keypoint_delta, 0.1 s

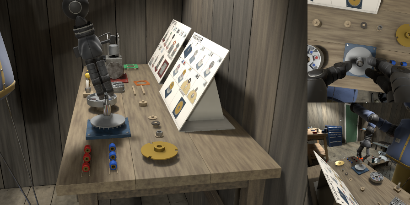R -157 316 1007, 26 96 5, 21 -1 -98, 32, tips 0 -28 177, 15 27 178, -15 26 178. Base. Camera 456, 0 34 94, 100 0 0

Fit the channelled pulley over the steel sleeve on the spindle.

R501487500498500505500500496t500501500i500501500m500500500 B500500500
